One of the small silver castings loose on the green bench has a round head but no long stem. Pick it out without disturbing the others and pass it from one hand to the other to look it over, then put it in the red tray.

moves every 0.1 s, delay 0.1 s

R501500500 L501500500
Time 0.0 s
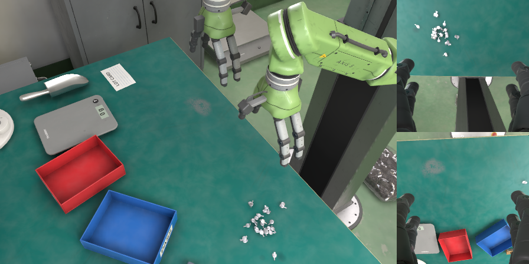C550 R510638424500600500550500413126t518426647i518574647m482574647r482426647e563603474 L538645372500600500450500587126t518574647i518426647m482426647r482574647e609608388

hold
hold
R501499501 L501499501
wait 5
R500500500 L500500500500499500500t500499500i500501500m500501500r500499500
R498500498t500506500i500494500m500494500r500506500 L500504500500496500500t500494500i500506500m500506500r500494500
R495499495t500512500i500489500m500489500r500511500 L499510500500492500500t500488500i500512500m500512500r500488500
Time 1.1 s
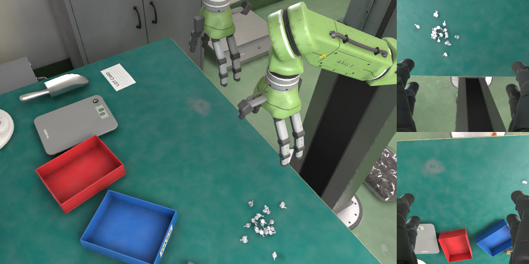C550 R510638424500600500550500413126t518426647i518574647m482574647r482426647e562603473 L538645372500600500450500586126t518574647i518426647m482426647r482574647e609608388

R491499491t500511500i500489500m500489500r500511500 L498517499500487500500t500489500i500511500m500511500r500488500e500510500
R487499487t500509499i500490499m500490499r500510499e493499493 L497523498500483500500t500491500i500511500m500511500r500489500e500512500
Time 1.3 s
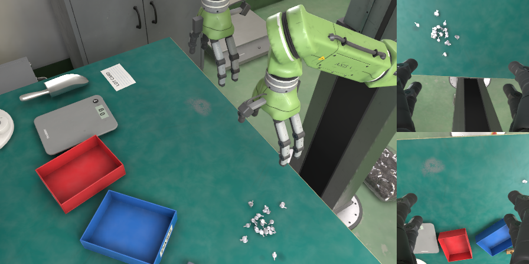C550 R509638423500600500550500413119t518433647i518567647m482567647r482433647e561603472 L538647372500600500445500584119t518567647i518433647m482433647r482567647e609609388

R484500485t500506500i500489500m500489500r500511500 L496528498500481500500t500494500i500511500m500511500r500489500e500515500
R483499483t500505500i500489500m500489500r500511500e490498491 L496530498500481501500t500495500i500511500m500511500r500489500e500518500
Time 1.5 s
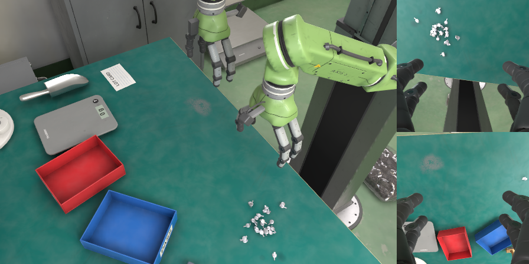C550 R507638421500600500550500414105t518439647i518561647m482561647r482439647e559603470 L537651371501600500436500577105t518561647i518440647m482440647r482560647e609612388

R482499483t500505500i500488500m500488500r500512500e481503482 L496531498500481501500t500495500i500511500m500511500r500489500e501511500
R482499483t500507500i500489500m500489500r500511500 L496530498500481501500t500493500i500511497m500511497r500489497
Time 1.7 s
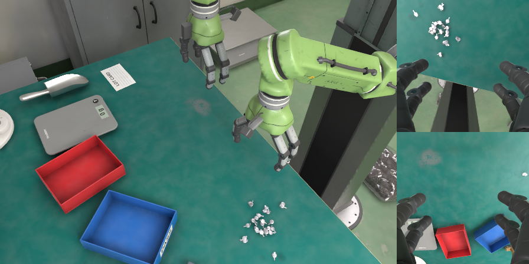C550 R503638417500600500550500413095t518443647i518554647m482554647r482446647e556602467 L536658371500600500426500567094t518557647i518447647m482447647r482553647e608615388

R484499484t500508500i500489500m500489500r500511500 L497531499500481500500t500492500i500511493m500511493r500489493
R487499487t500508500i500488500m500488500r500512500 L497531499500482500500t500492500i500512487m500512487r500488487
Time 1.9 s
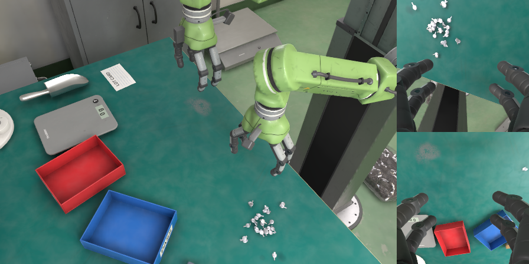C550 R499638414500600500550500413084t518447647i518547647m482547647r482453647e551603463 L535664370500600500418500557084t518553647i518454646m482454646r482546646e608617388

R490499490t500509500i500488500m500488500r500512500 L498531499499482500500t500491497i500512487m500512487r500488487
R493499494t500509500i500488500m500488500r500512500 L498531499499481501500t500491493i500511491m500511491r500489491
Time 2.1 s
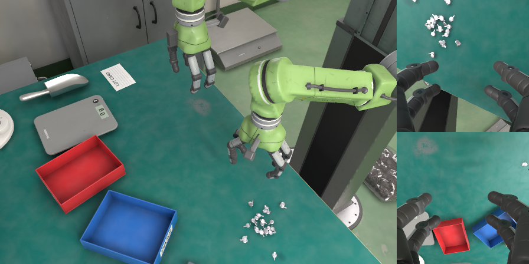C550 R496638411500600500550500413072t518452647i518540647m482540647r482460647e548602460 L534671370501600501411500545070t518548647i518462640m482462640r482537640e608620388

Rt500509500i500488500m500488500r500512500 L499531500500481501500t500491490i500510496m500510496r500490496
R500499500t500511500i500488500m500488500r500512500 L499531500500481501500t500489487i500509499m500509499r500491499
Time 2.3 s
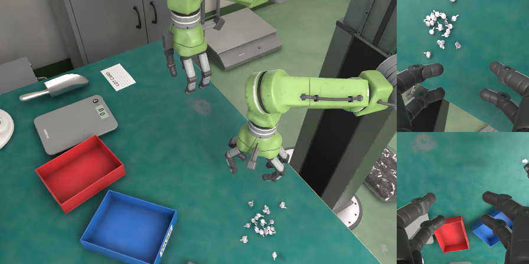C550 R494638409500600500550500413059t518458647i518533647m482533647r482467647e547602458 L534677370501600500406501533056t518541644i518470632m482470632r482530632e608623388

Rt500512500i500494500m500494500r500506500 L500531500500481501500t500490490i500511499m500511499r500492499
Rt500512500i500494500m500494500r500506500 L500531500500481501500t500492495i500505500m500505500
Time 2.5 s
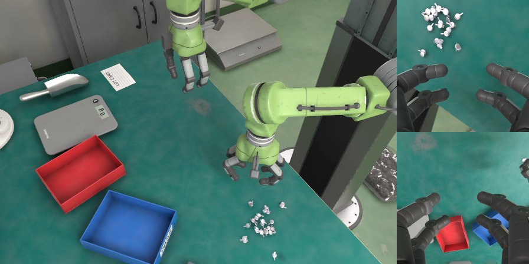C550 R494638409500600500550500413046t518464647i518526647m482526647r482474647e546603458 L533684370500600500402500520044t518535636i518475631m482475631r482525631e608626388

Rt500512500 L500529500500481500500t500494499i500505500m500505500r500495500
Rt500504499i500491498m500491498r500509498 L500525500500482500500t500495500
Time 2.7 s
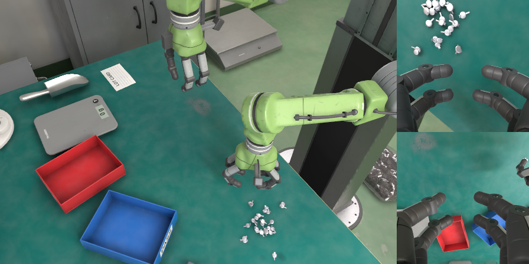C550 R494638409500600500550500413032t518474647i518522647m482522647r482478647e546603458 L533692370500600500400500503031t518528631i518481631m482481631r482520630e608629388

Rt500514495i500477491m500477491r500523491 L500521500499485501500t500495499
Rt500502500i500498500m500498500r500502500 L501517500499488501500t500493500
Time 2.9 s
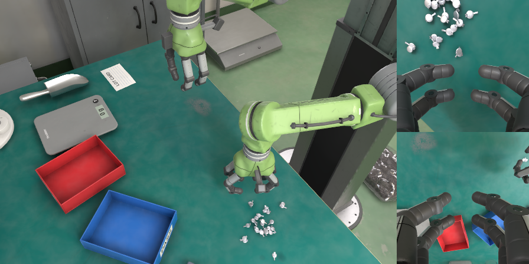C550 R494638409500600500550500413025t518478647i518519647m482519647r482481647e546603458 L533696370500600501400501493027t518525631i518482631m482482631r482518631e607629388

Rt500510497i500490496m500490496r500510496 L501511501t500494500
Rt500497502i500512504m500512504r500488504 L501507500500498500500t500499500i500501500m500501500r500499500
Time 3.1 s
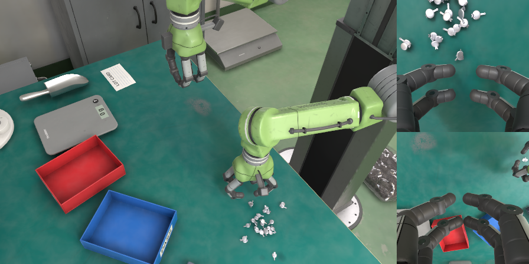C550 R494638409500600500550500413007t518484644i518507643m482507643r482493643e546603458 L533700369500600500401500484023t518522631i518483631m482483631r482517631e608630388

L501504500t500497498i500506497m500506497r500494497
Lt500498500i500500499m500500499r500499500
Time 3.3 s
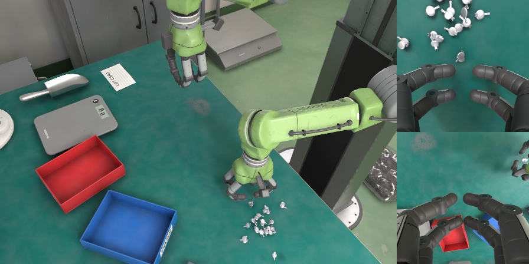C550 R494638409500600500550500413007t518486644i518509643m482509643r482491643e546603458 L533702369500600500402500483020t518519631i518483631m482483631r482517631e607631388

Rt500498501 Li500499500m500499500r500501500
hold
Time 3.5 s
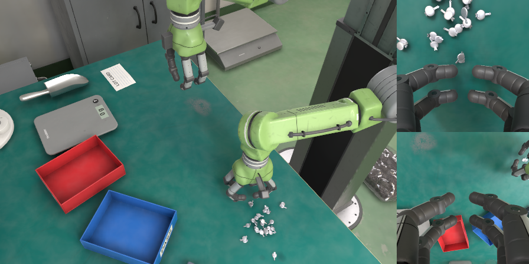C550 R494638409500600500550500413020t518482646i518517646m482518646r482482646e546603458 L533702369500600500402500483015t518517630i518486629m482486629r482514629e607631388

hold
Li500499501m500499501
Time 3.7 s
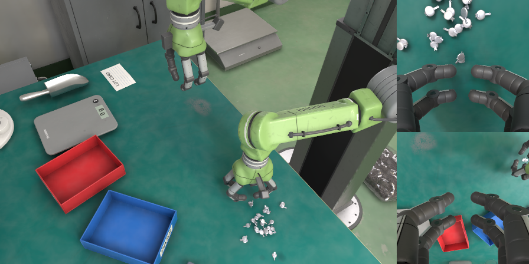C550 R494638409500600500550500413022t518481647i518519646m482519647r482481647e546603458 L533702369500600500402500483017t518517631i518484630m482484630r482517630e607631388

L501499501
R502499501
L501499501
hold
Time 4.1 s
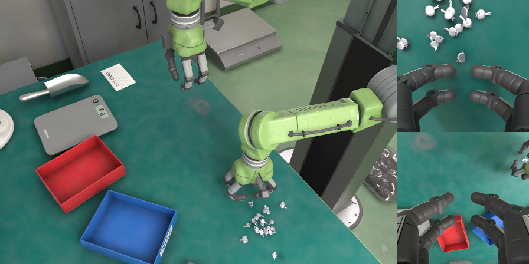C550 R494638409500600500550500413022t518481647i518519646m482519647r482481647e547603458 L533702369500600500402500483018t518517631i518483631m482483631r482517630e608631388

hold
hold
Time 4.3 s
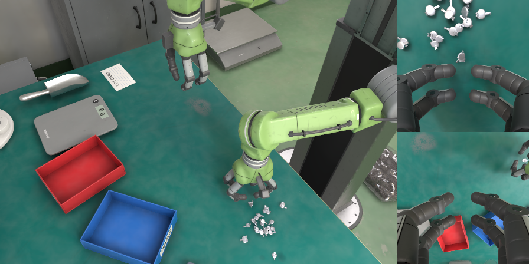C550 R494638409500600500550500413022t518481647i518519646m482519647r482481647e547603459 L533702370500600500402500483018t518517631i518483631m482483631r482517630e608631388

L501500501
L501502502
L501504502
L501505502
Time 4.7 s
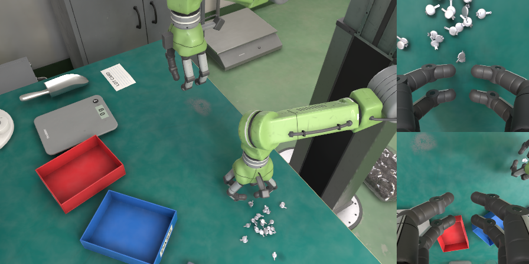C550 R494638409500600500550500413022t518481647i518519646m482519647r482481647e547603459 L533702370500600500402500483018t518517631i518483631m482483631r482517630e608631388

L500504502
L500504502
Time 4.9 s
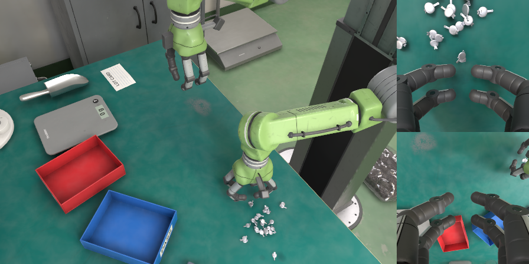C550 R494638409500600500550500413022t518481647i518519646m482519647r482481647e547603459 L533703370500600500402500483018t518517631i518483631m482483631r482517630e608631388

L500505503
L501506503
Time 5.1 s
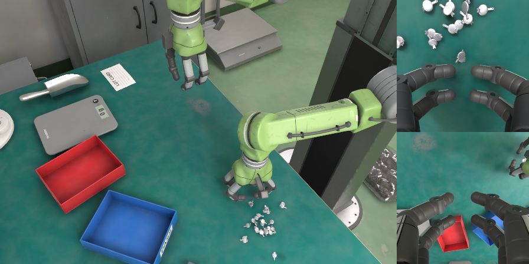C550 R494638409500600500550500413022t518481647i518519646m482519647r482481647e547603459 L533704370500600500402500483018t518517631i518483631m482483631r482517630e607631388

L501505503
L501505502
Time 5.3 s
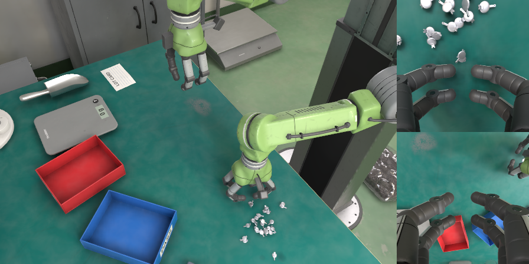C550 R494638409500600500550500413022t518481647i518519646m482519647r482481647e547603459 L533706371500600500402500483018t518517631i518483631m482483631r482517630e607631388

L500505502
L500505503
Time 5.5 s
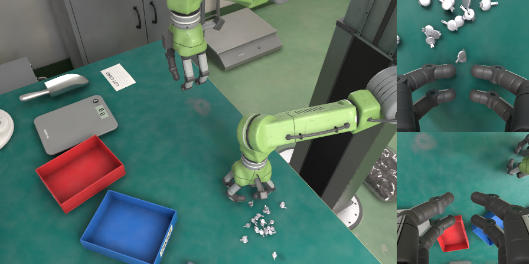C550 R494638409500600500550500413022t518481647i518519646m482519647r482481647e547603459 L533707371500600500402500483018t518517631i518483631m482483631r482517630e607632388

L500505503
L501505502
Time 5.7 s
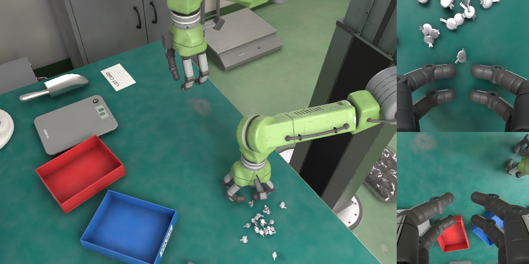C550 R494638409500600500550500413022t518481647i518519646m482519647r482481647e547603459 L533708372500600500402500483018t518517631i518483631m482483631r482517630e607632388

L501499500
hold
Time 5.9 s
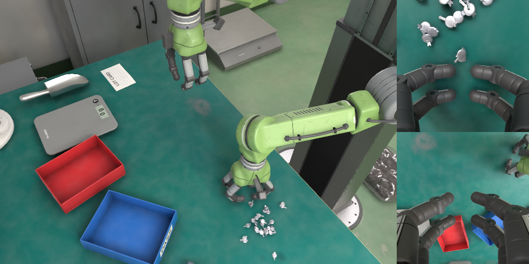C550 R494638409500600500550500413022t518481647i518519646m482519647r482481647e547603459 L533708372500600500401500483017t518516630i518483630m482483630r482517630e607632388

hold
hold
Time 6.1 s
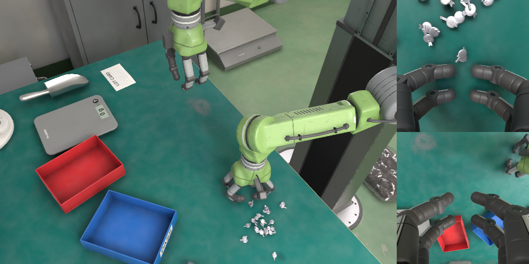C550 R494638409500600500550500413022t518481647i518519646m482519647r482481647e547603458 L533708372500600500402500483018t518517631i518483631m482483631r482517630e607632388

hold
hold
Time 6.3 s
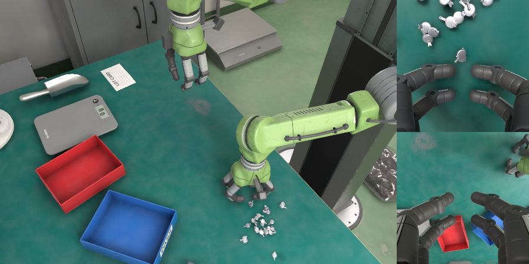C550 R494638409500600500550500413022t518481647i518519646m482519647r482481647e547603458 L533708372500600500402500483018t518517631i518483631m482483631r482517630e607632388

L500499498
L499499496
L498499495
